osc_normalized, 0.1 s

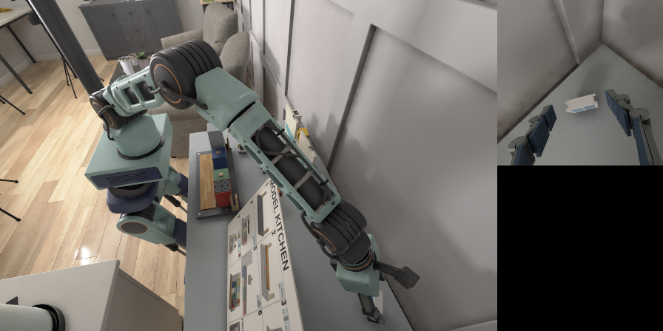R 591 -518 110, 44 -25 -86, -52 -86 -1, 80. Base. Camera 314 -602 698, 7 68 -73, 99 -16 -5

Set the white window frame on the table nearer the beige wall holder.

[0.020, -0.011, -0.087, 0.001, 0.000, -0.007, -0.16, 0.000, 0.000, 0.000]
